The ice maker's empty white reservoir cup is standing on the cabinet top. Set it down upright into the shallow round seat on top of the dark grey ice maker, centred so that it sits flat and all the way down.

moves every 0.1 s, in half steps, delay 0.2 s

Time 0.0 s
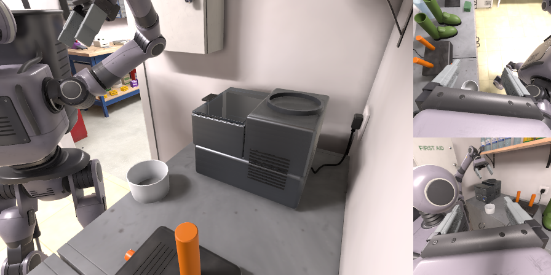C530 R326510353596507528529492405094e245572334 L431515375460574446427510567094e452524458

hold
L506504492500496500500
L515512479500488500500
L525522466499478502500
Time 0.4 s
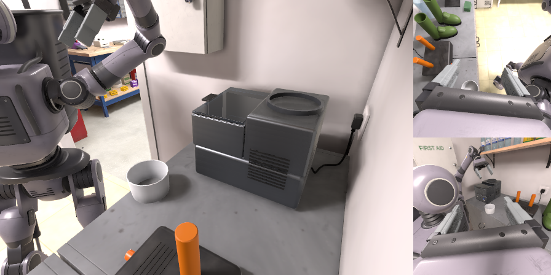C530 R326510353596507528529492405094e245572334 L432515375460574445426510567094e453524458

L533530457497470500500
L536536457497466500500
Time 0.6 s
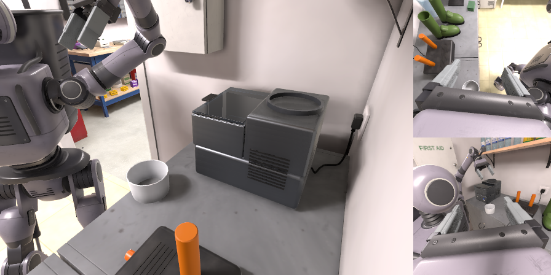C530 R326510353596507528529492405094e245572334 L434518371464573442421509561094e453524458

L534536458497462500500
L531536463497462500500
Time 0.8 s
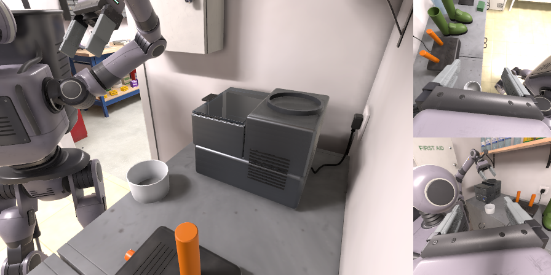C530 R326510353596507528529492405094e245572334 L438521367472573438414510551094e453525459

L527536468497460500500
L524538473497460500500
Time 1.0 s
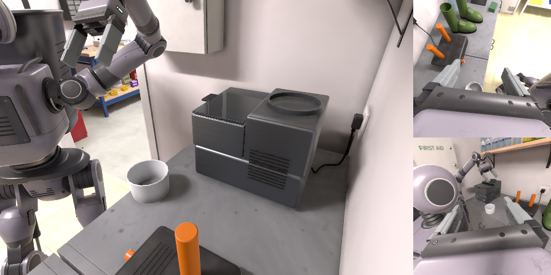C530 R326510353596507528529492405094e245572334 L442525363481572434408510538094e452525460

L522538477497460500500
L521538478497462500500
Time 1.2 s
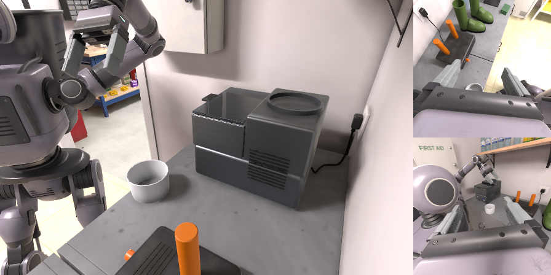C530 R326510353596507528529492405094e245572334 L444529360491572431404511524094e451524462

L518538481497462500500
L517540486497462500500
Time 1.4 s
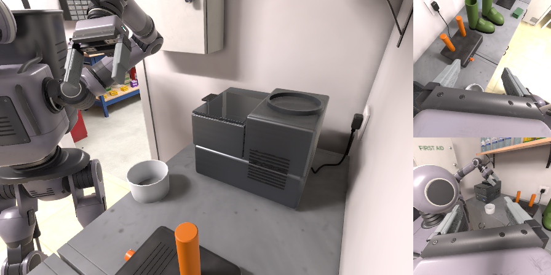C530 R326510353596507528529492405094e245572334 L446533357501571429401511510094e448522463

L515540489498462499500
L512540492498462499500e473468498
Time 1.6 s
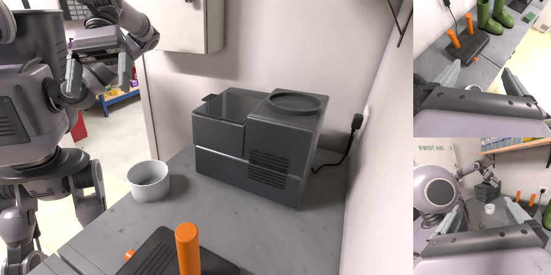C530 R326510353596507528529492405094e245572334 L448538356511570430401511496094e445518464

L511542493497460500500e490480490
L511542496496460502500e498486483
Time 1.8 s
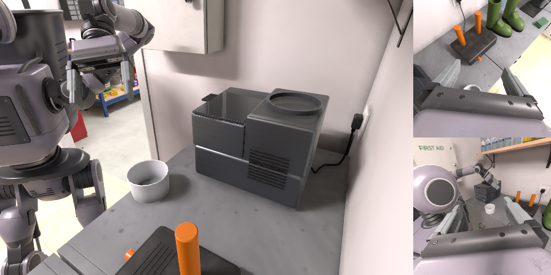C530 R326510353596507528529492405094e245572334 L450542355521570431402512482094e441514464

L510540498497462500500e503486477
L506540499497462500500e509490471
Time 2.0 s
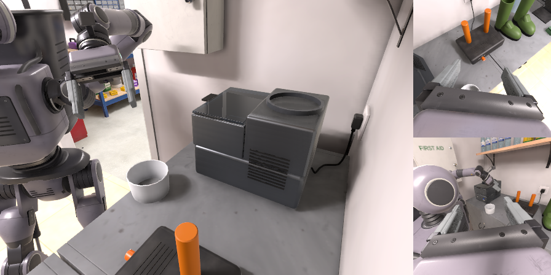C530 R326510353596507528529492405094e245572334 L451546354531569434406511468094e441513462

L506542499497460500500e513490462
L506542502496460502500e517494457
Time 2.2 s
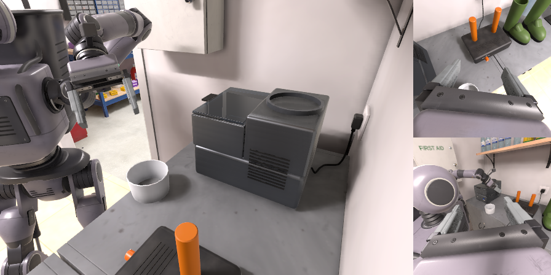C530 R326510353596507528529492405094e245572334 L451551354540568438411511455094e442512459

L503542505496460502460e515490453
L502542507499460502460e512488448
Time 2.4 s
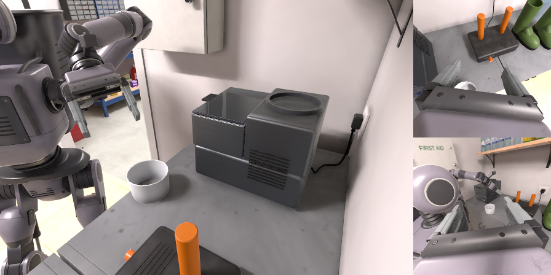C530 R326510353596507528529492405094e245572334 L452555354548567444419510443094e444511455

L501544508499460502460e513490441
L500544510497462500500e515496437
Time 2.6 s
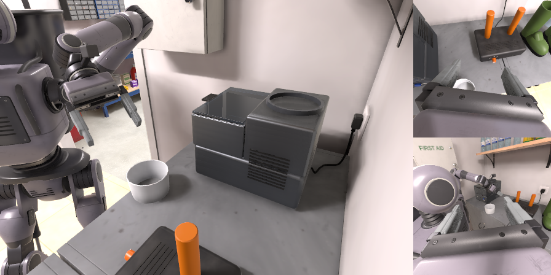C530 R326510353596507528529492405094e245572334 L452560355556567451428510431094e445510449

L498544512497462500460e509494435
L497546513497460500476e510496431
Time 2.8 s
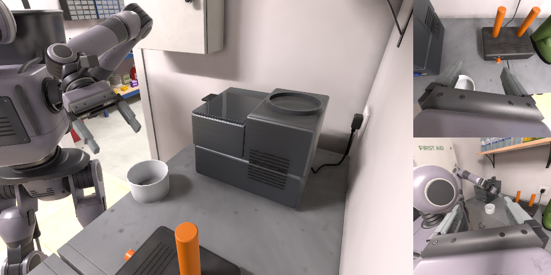C530 R326510353596507528529492405094e245572334 L452564356562567459438509422058e447509443

L496548515497460500500e506496427
L492550516497462500500e507504425
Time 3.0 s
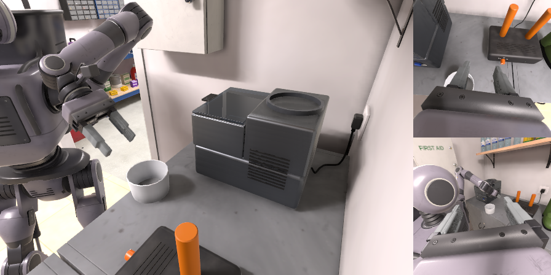C530 R326510353596507528529492405094e245572334 L452569357567566468450508414037e448508435

L490554518497462500500e511516424
L488558521496462502500e507518425
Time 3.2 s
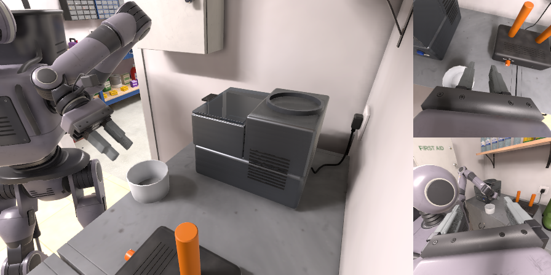C530 R326510353596507528529492405094e245572334 L451574359572566476463507407034e448509427

L489558522496462502500e500514428
L488552521499470502500e504522439
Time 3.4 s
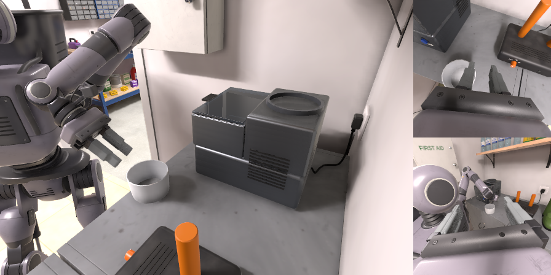C530 R326510353596507528529492405094e245572334 L450580361574566486476506403034e449511419

L489542517499478502500e506524455
L493528512499486502500e503516474
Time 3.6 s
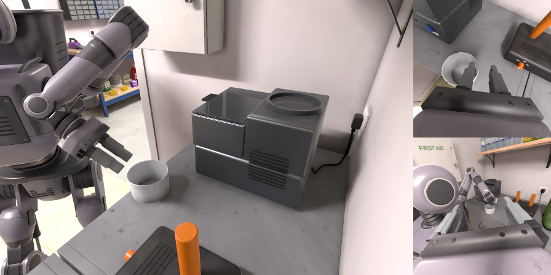C530 R326510353596507528529492405094e245572334 L449586364575566494488505401034e449512412

hold
hold
